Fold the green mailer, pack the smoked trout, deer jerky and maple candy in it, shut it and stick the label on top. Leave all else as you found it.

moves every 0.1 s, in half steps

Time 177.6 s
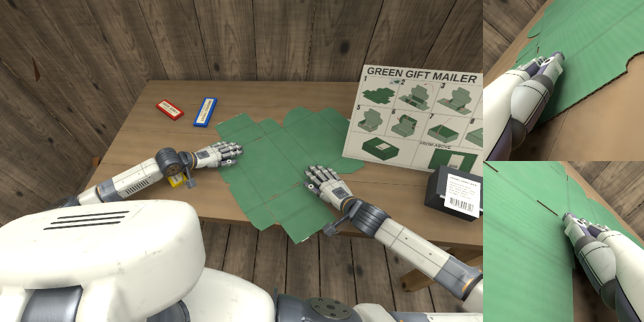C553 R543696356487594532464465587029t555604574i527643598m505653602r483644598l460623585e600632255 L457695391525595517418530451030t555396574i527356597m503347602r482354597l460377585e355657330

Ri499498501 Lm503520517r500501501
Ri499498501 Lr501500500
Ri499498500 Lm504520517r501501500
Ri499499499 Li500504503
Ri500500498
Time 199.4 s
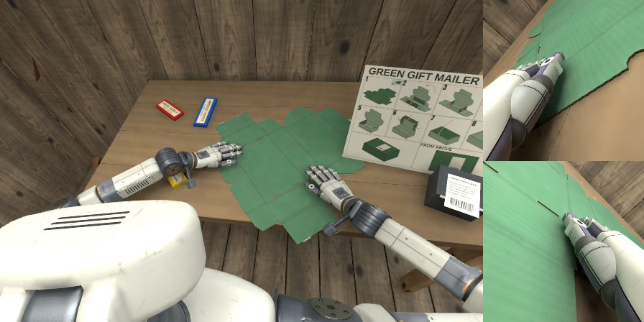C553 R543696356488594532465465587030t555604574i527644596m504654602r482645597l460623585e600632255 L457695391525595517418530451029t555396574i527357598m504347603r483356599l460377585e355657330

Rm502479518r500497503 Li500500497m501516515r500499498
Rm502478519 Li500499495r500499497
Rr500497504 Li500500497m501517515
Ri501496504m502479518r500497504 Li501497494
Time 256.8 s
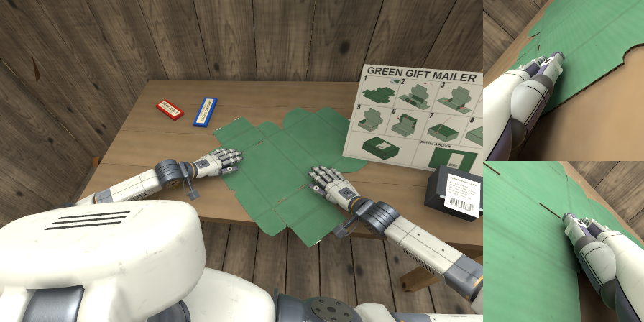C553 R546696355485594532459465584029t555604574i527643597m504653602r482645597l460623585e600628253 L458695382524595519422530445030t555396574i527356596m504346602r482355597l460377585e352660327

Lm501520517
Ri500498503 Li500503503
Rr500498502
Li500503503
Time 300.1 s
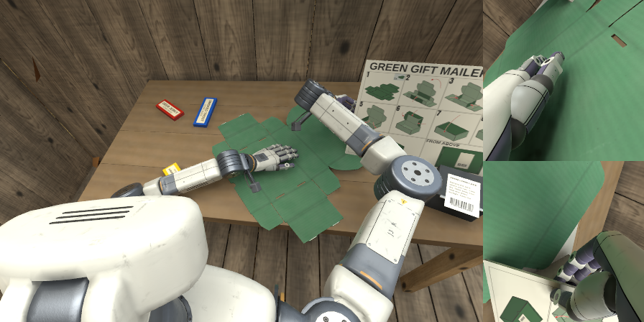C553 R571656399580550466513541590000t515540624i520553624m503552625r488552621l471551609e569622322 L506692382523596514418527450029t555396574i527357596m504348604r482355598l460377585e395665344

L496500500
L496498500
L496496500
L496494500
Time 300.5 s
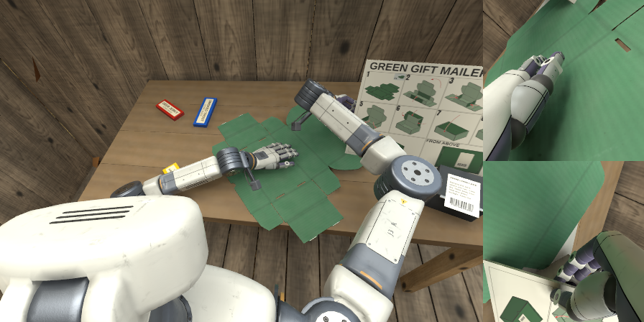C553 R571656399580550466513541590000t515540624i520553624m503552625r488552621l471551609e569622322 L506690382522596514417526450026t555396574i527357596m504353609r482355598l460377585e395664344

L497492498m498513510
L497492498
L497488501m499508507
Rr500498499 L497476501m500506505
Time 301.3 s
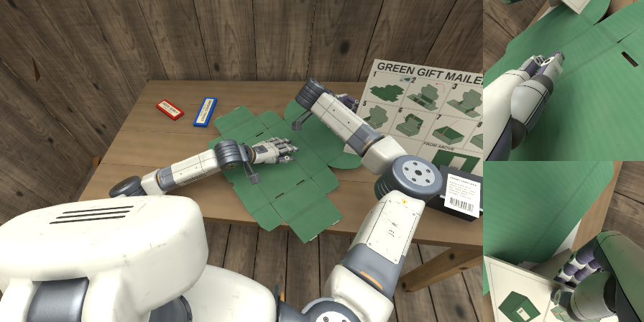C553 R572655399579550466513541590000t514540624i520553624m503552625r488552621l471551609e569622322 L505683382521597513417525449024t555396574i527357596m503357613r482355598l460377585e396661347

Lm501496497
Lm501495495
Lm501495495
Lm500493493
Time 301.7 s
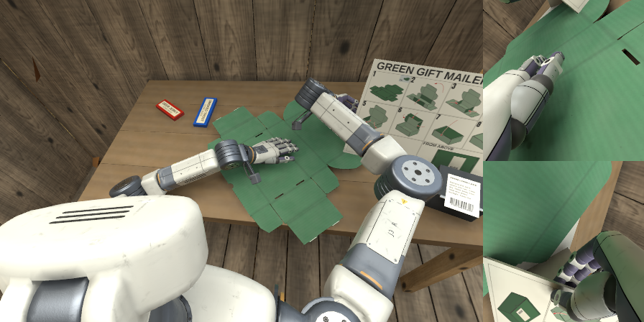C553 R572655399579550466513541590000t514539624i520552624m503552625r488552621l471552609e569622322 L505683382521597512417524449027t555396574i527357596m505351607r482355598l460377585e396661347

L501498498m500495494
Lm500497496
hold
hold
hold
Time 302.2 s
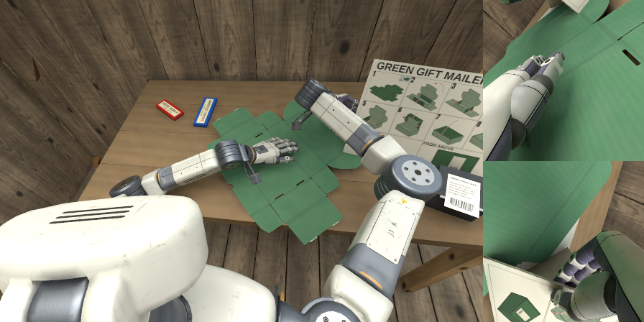C553 R572655399579550466513541590000t514539624i520552624m503552625r488552621l471552609e569622322 L506683381521597512417524449029t555396574i527357596m504347602r482355598l460377585e396661347

hold
hold
R498502499499500497500t497518493i500489495r500497499l502498499
R497508501
R494512501500500496500
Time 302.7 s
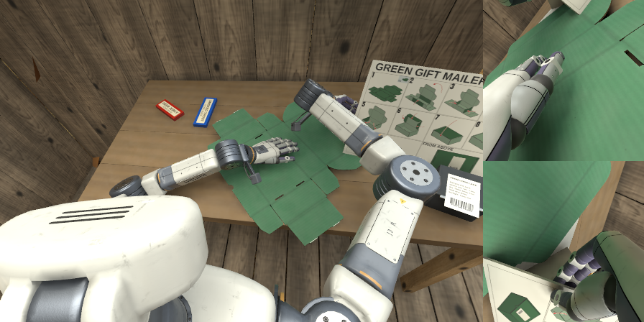C553 R571656399580549465513542590000t514539624i520552624m503552625r487552621l471552609e569623322 L506683381521597512417524449029t555396574i527357596m504347602r482355598l460377585e396661347

R496510502500500496500
R496510500500500496500
R497510501500500496500
R497510501
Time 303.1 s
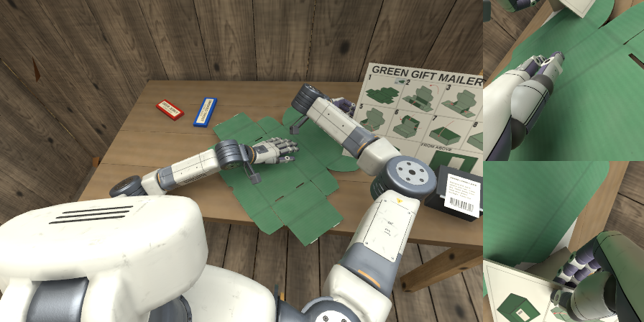C553 R571659399581547465515542590000t514539624i520552624m503552625r487552621l471552609e568624323 L506683381521597512417524449029t555396574i527357596m504347602r482355598l460377585e396661347

R496510502499500497500
R496510500500500496500
R496510500500500496500
R497506501t498519492i500490495m501494497r501496498l502497499
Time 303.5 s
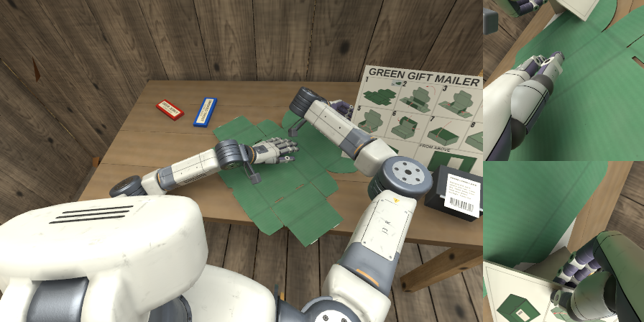C553 R570661399582545464516542589000t514539624i520552624m503552625r487552621l471553610e567625324 L506683381521597512417524449029t555396574i527357596m504347602r482355598l460377585e396661347

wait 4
Ri500492496m501495497l503496499
R500500500501500498500
hold
hold
Rm500496498
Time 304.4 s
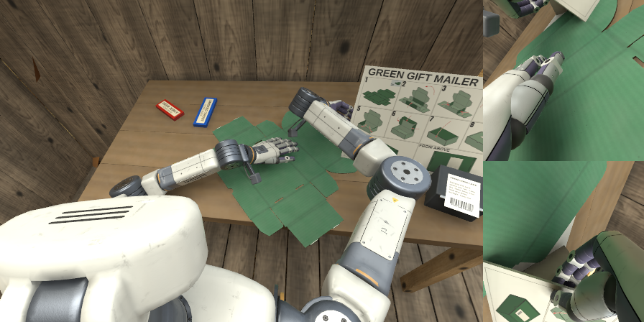C553 R570661399582544464516542589000t514538624i522551623m505552625r487552621l471553610e566625324 L506683381521597512417524449029t555396574i527357596m504347602r482355598l460377585e396661347

hold
hold
hold
hold
hold
Rt499519493i499493497r501495497l503496498
hold
hold
hold
hold
hold
hold
hold
hold
hold
hold
hold
Rt500519492
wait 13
Rt501519493i499494497r501494497l503496498
hold
hold
Ri499494498
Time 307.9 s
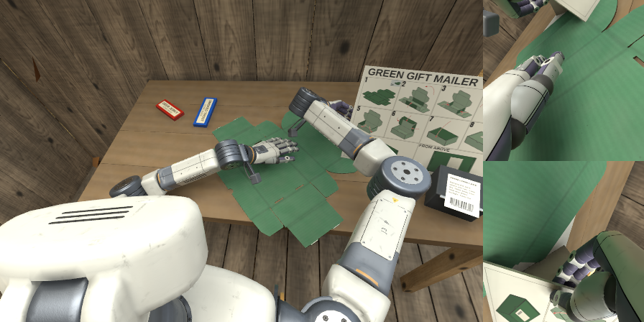C553 R570661399582545464516543589000t515538624i520552624m505552625r487552621l472553609e566625324 L505683381521597512417524449029t555396574i527357596m504347602r482355598l460377585e396661347

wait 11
Rr501493496l502497498
hold
hold
hold
Rl502498499
hold
hold
Rr502493496
Rl501498499
hold
Rr501494496
Rt501519493
hold
Rr501494497
hold
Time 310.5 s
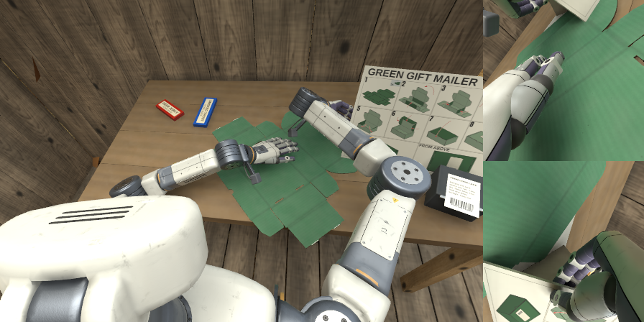C553 R570661399582545464516542589000t515539624i520552624m505552625r488552620l472554609e566625324 L506683381521597512417524449029t555396574i527357596m504347602r482355598l460377585e396661347

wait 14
Rt502519493i500495498l500498499
hold
hold
hold
hold
hold
hold
hold
hold
hold
hold
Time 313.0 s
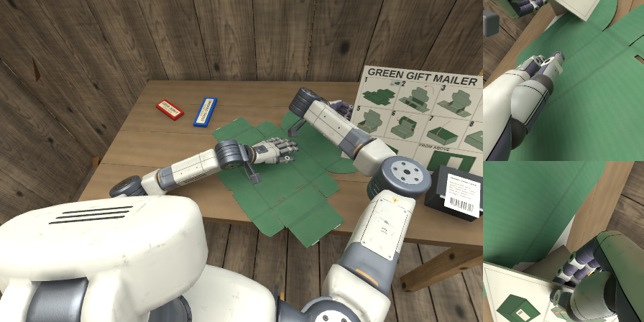C553 R570661399582545464516542589000t515539624i520552624m505552625r488552620l471554609e566625324 L506683381521597512417524449029t555396574i527357596m504347602r482355598l460377585e396661347

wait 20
Ri500495498m500494497l502498500
hold
hold
hold
hold
hold
Rl500497499
hold
hold
hold
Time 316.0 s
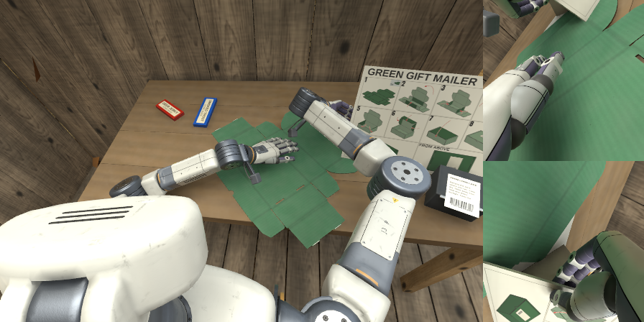C553 R570661399582545464516542589000t515539624i521552624m504552625r488552620l472554609e566625324 L506683381521597512417524449029t555396574i527357596m504347602r482355598l460377585e396661347

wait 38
Ri500496498l501497499
hold
hold
Ri500496499
hold
hold
hold
hold
hold
hold
Rl502496499
hold
hold
hold
hold
hold
hold
hold
Rt502519493l501496499
hold
hold
hold
hold
Rl502496498
hold
hold
hold
hold
Rl501497499
hold
hold
hold
hold
hold
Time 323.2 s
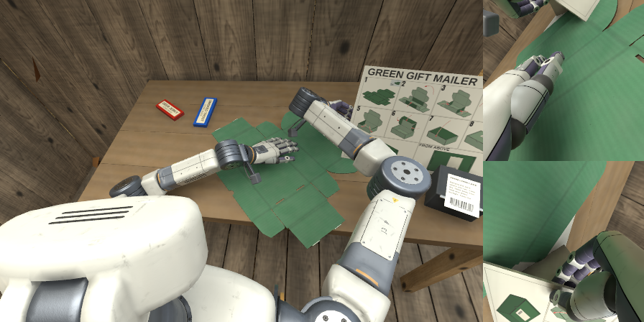C553 R570661399582545464516543589000t515538624i521552624m504552625r488552620l472553609e566625324 L505683381521597512417524449029t555396574i527357596m504347602r482355598l460377585e396661347

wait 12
R500500500500500500500t502516495i500497499m500496498r501495498
Rt501506498i500499499m500498499r500498499l500499500
Rt500499500i500501500m500501500r500501500l500501500
Rt500497500i500503500m500503500r500503500l500502500
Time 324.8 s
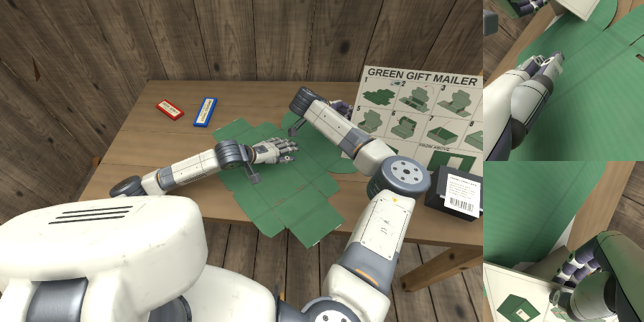C553 R570661399582545464515543589000t515537625i521553624m504553625r487553621l472554610e566625324 L505683381521597512417524449029t555396574i527357596m504347602r482355598l460377585e396661347

Rt500495500i500505500m500505500r500505500l500503500
Rt500485500i500516501m500515500r500513500l500519499
Rt500480499i500521501m500519500r500518501l500524500
Rt500485500i500517501m500516500l500516500
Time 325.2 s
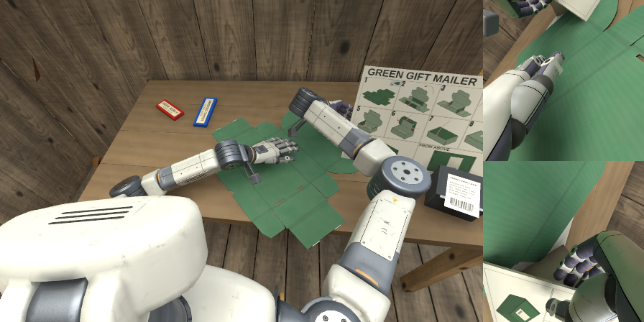C553 R570661399582545464516543589029t515523625i521568625m504567625r488566621l472571610e566625324 L505683381521597512417524449029t555396574i527357596m504347602r482355598l460377585e396661347

Ri500509500m500511500r500512501l501509499
Rr500507500
hold
Rl500501500
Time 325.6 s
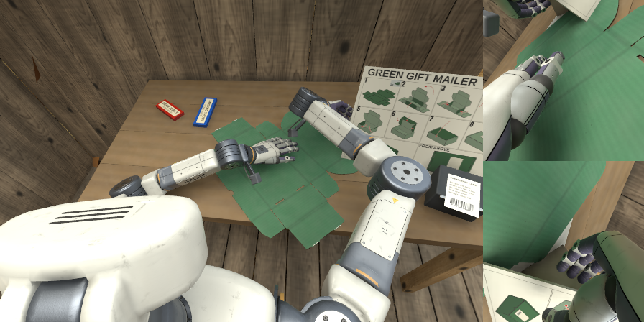C553 R570661399582545464516543589047t515516625i522577625m504578625r488578622l473580609e566625324 L505683381521597512417524449029t555396574i527357596m504347602r482355598l460377585e396661347

hold
hold
hold
hold
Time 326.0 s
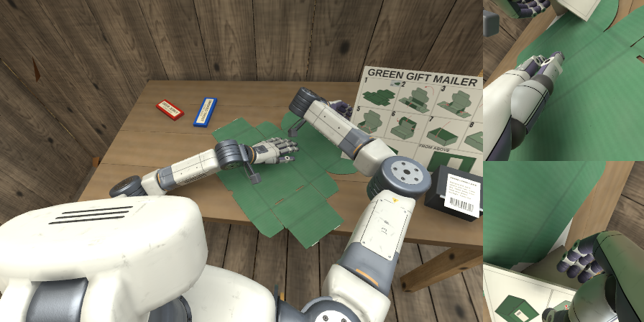C553 R570661399582545464516543589047t515516625i522577625m504578625r488578621l473581609e566625324 L505683381521597512417524449029t555396574i527357596m504347602r482355598l460377585e396661347

hold
hold
hold
hold
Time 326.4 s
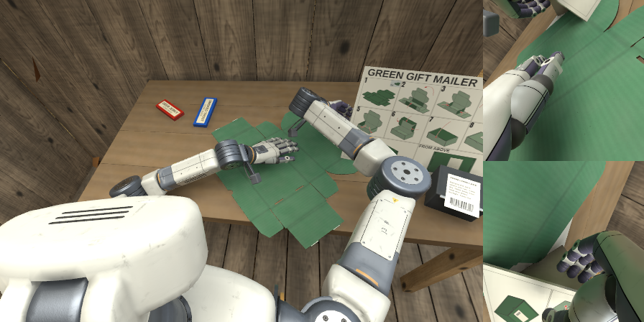C553 R570661399582545464516543589047t515516625i522577625m504578625r488578621l473581609e566625324 L505683381521597512417524449029t555396574i527357596m504347602r482355598l460377585e396661347

hold
hold
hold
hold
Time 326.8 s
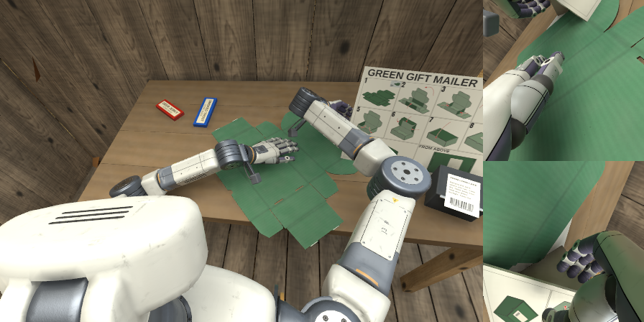C553 R570661399582545464516543589047t515516625i522577625m504578625r488578621l473581609e566625324 L505683381521597512417524449029t555396574i527357596m504347602r482355598l460377585e396661347

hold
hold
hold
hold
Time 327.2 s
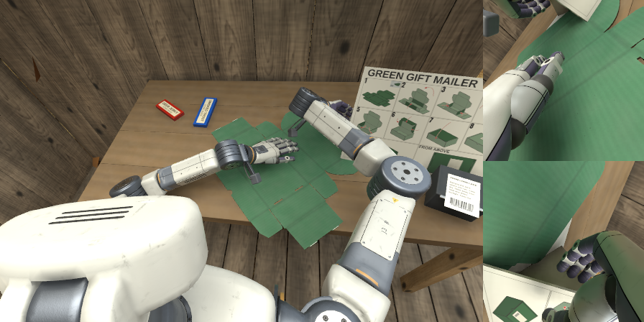C553 R570661399582545464516543589047t515516625i522577625m504578625r488578621l473581609e566625324 L505683381521597512417524449029t555396574i527357596m504347602r482355598l460377585e396661347

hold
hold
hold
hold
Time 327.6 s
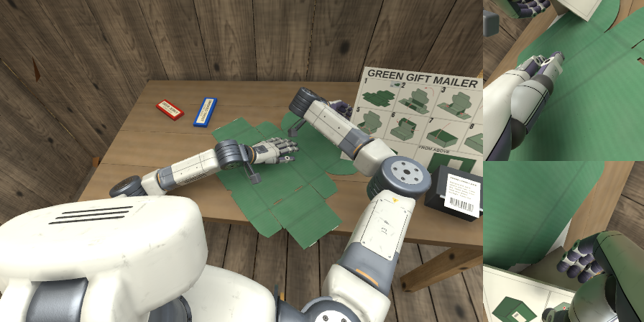C553 R570661399582545464516543589047t515516625i522577625m504578625r488578621l473581609e566625324 L505683381521597512417524449029t555396574i527357596m504347602r482355598l460377585e396661347

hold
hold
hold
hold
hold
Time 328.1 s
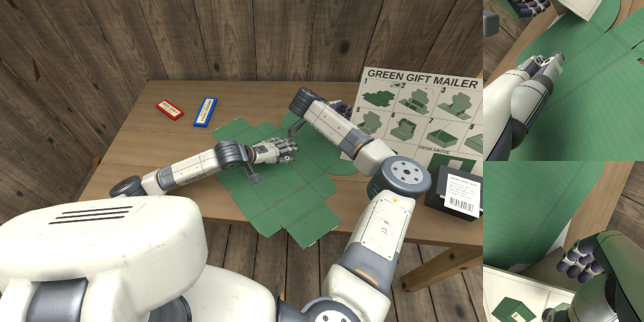C553 R570661399582545464516543589047t515516625i522577625m504578625r488578621l473581609e566625324 L505683381521597512417524449029t555396574i527357596m504347602r482355598l460377585e396661347

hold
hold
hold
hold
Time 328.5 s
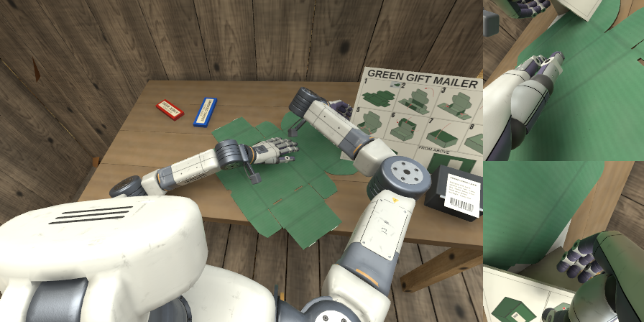C553 R570661399582545464516543589047t515516625i522577625m504578625r488578621l473581609e566625324 L505683381521597512417524449029t555396574i527357596m504347602r482355598l460377585e396661347

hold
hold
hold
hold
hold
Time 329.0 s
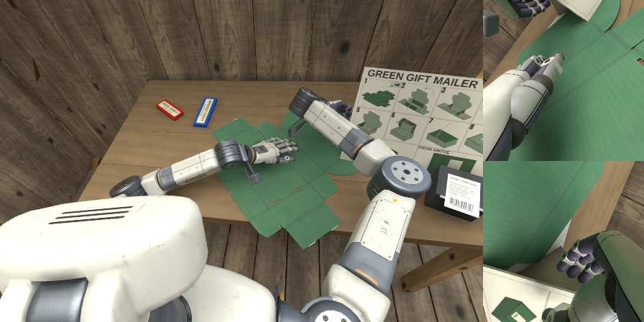C553 R570661399582545464516543589047t515516625i522577625m504578625r488578621l473581609e566625324 L505683381521597512417524449029t555396574i527357596m504347602r482355598l460377585e396661347

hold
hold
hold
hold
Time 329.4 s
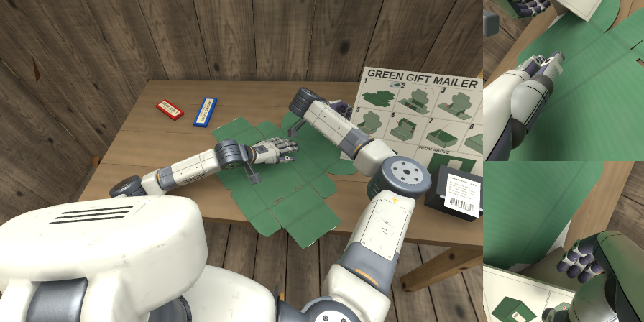C553 R570661399582545464516543589047t515516625i522577625m504578625r488578621l473581609e566625324 L505683381521597512417524449029t555396574i527357596m504347602r482355598l460377585e396661347

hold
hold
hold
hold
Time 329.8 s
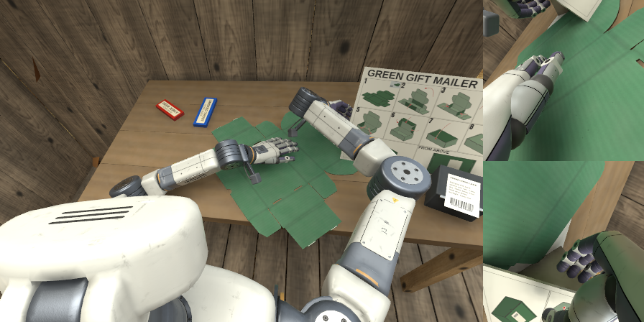C553 R570661399582545464516543589047t515516625i522577625m504578625r488578621l473581609e566625324 L505683381521597512417524449029t555396574i527357596m504347602r482355598l460377585e396661347

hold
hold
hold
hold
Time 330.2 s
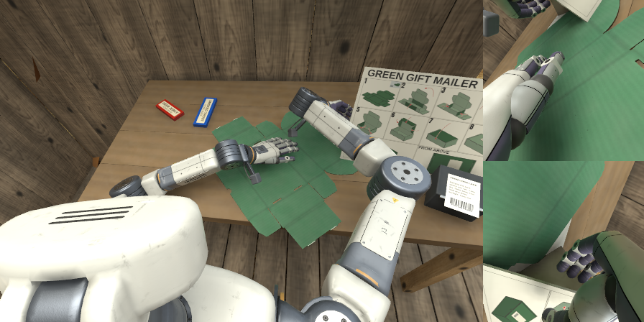C553 R570661399582545464516543589047t515516625i522577625m504578625r488578621l473581609e566625324 L505683381521597512417524449029t555396574i527357596m504347602r482355598l460377585e396661347

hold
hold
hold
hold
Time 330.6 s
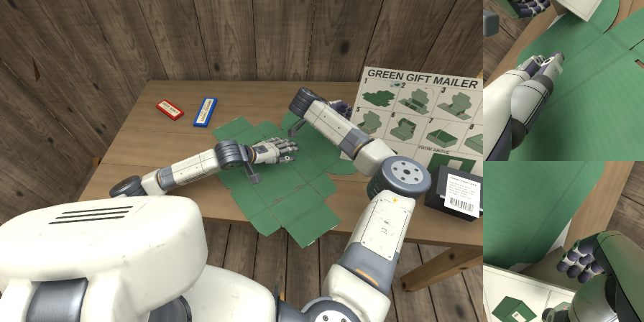C553 R570661399582545464516543589047t515516625i522577625m504578625r488578621l473581609e566625324 L505683381521597512417524449029t555396574i527357596m504347602r482355598l460377585e396661347

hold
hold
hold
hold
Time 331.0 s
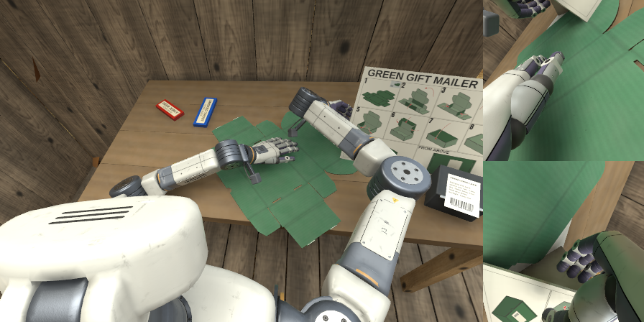C553 R570661399582545464516543589047t515516625i522577625m504578625r488578621l473581609e566625324 L505683381521597512417524449029t555396574i527357596m504347602r482355598l460377585e396661347

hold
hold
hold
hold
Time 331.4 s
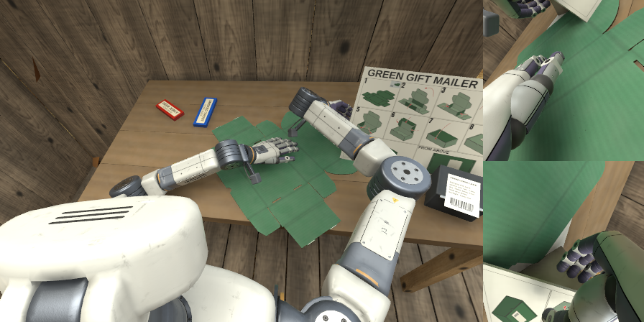C553 R570661399582545464516543589047t515516625i522577625m504578625r488578621l473581609e566625324 L505683381521597512417524449029t555396574i527357596m504347602r482355598l460377585e396661347

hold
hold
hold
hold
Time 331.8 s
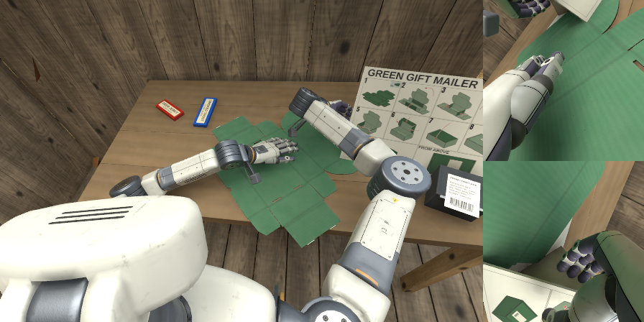C553 R570661399582545464516543589047t515516625i522577625m504578625r488578621l473581609e566625324 L505683381521597512417524449029t555396574i527357596m504347602r482355598l460377585e396661347

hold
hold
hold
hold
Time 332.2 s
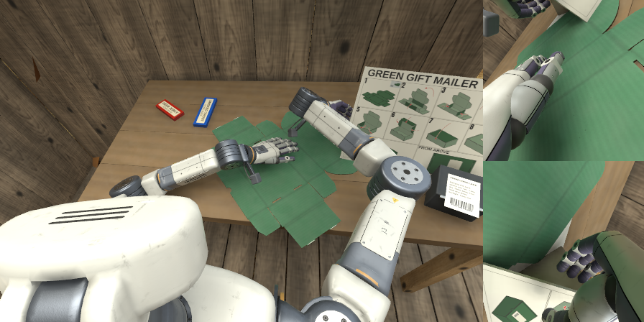C553 R570661399582545464516543589047t515516625i522577625m504578625r488578621l473581609e566625324 L505683381521597512417524449029t555396574i527357596m504347602r482355598l460377585e396661347

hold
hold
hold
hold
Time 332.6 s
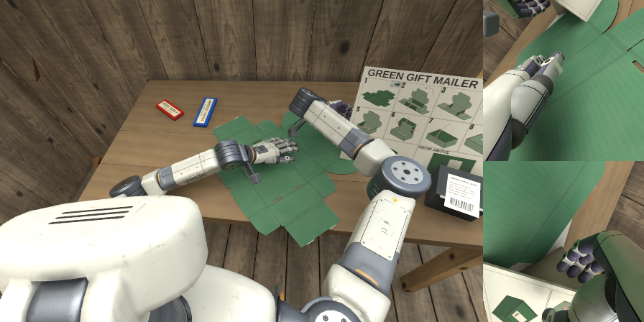C553 R570661399582545464516543589047t515516625i522577625m504578625r488578621l473581609e566625324 L505683381521597512417524449029t555396574i527357596m504347602r482355598l460377585e396661347

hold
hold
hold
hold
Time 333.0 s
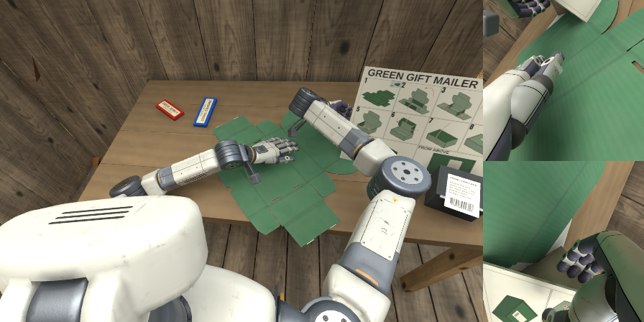C553 R570661399582545464516543589047t515516625i522577625m504578625r488578621l473581609e566625324 L505683381521597512417524449029t555396574i527357596m504347602r482355598l460377585e396661347

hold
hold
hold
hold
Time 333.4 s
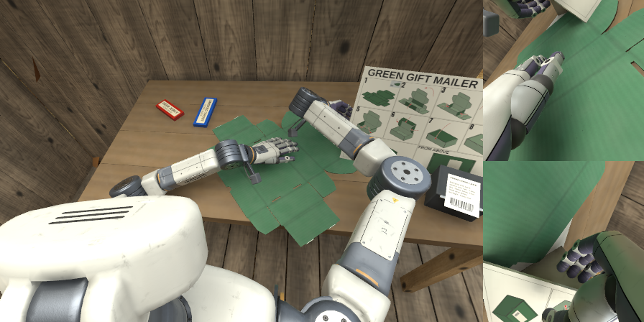C553 R570661399582545464516543589047t515516625i522577625m504578625r488578621l473581609e566625324 L505683381521597512417524449029t555396574i527357596m504347602r482355598l460377585e396661347

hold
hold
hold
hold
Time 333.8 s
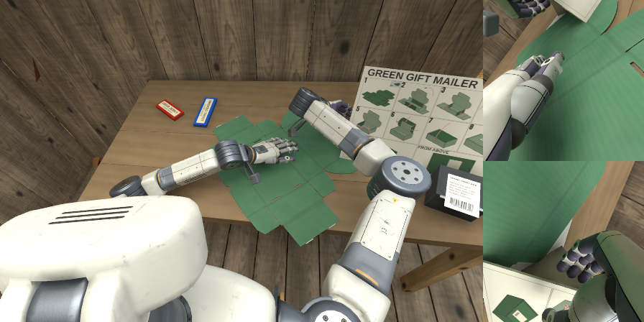C553 R570661399582545464516543589047t515516625i522577625m504578625r488578621l473581609e566625324 L505683381521597512417524449029t555396574i527357596m504347602r482355598l460377585e396661347

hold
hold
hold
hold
